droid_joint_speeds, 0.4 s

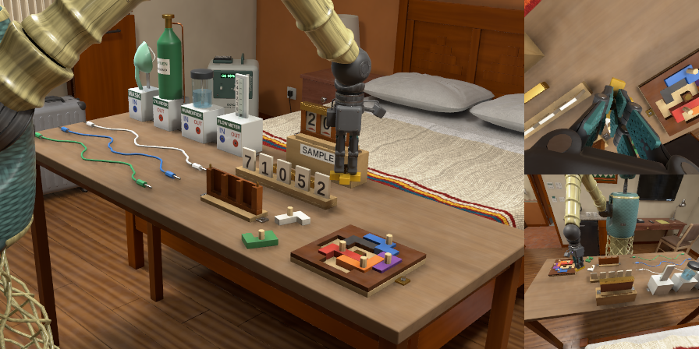R joints 135 15 3 92 -19 -44 46, 814 -337 139, 1 0 -100, -66 -75 0, 8. Torso joints 608. Camera -189 -1414 665, 54 76 -36, 82 -57 1

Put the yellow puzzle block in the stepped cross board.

[0.22, 0.37, -0.01, 0.36, -0.51, 0.09, -0.93, 1.00, 0.000]
